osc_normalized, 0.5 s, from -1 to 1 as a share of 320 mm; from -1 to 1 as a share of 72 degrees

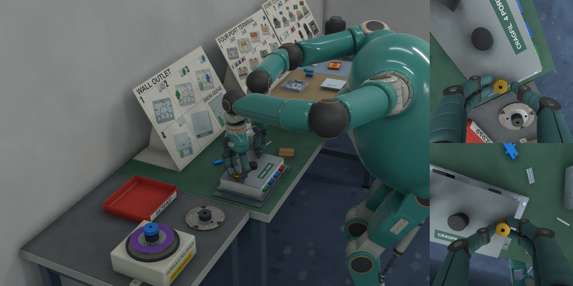R 422 215 68, 1 0 -100, 6 -100 0, 16, tips 0 -17 146, 12 17 146, -12 17 147. L 467 359 70, 0 1 -100, -65 76 0, 30, tips 0 24 146, 12 -23 147, -12 -23 147. Base. Camera 231 1688 955, 19 -85 -50, -98 -19 -5

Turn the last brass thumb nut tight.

[0.000, 0.000, 0.000, 0.000, -0.003, -0.006, 0.96, 0.000, -0.037, 0.014, 0.000, 0.022, 0.008, 0.000, 0.024, 0.009, -0.001, 0.000, -0.001, 0.000, -0.001, 0.008, 0.68, 0.000, -0.017, 0.000, 0.000, 0.016, 0.000, 0.000, 0.020, 0.000, 0.000, 0.000, 0.000]
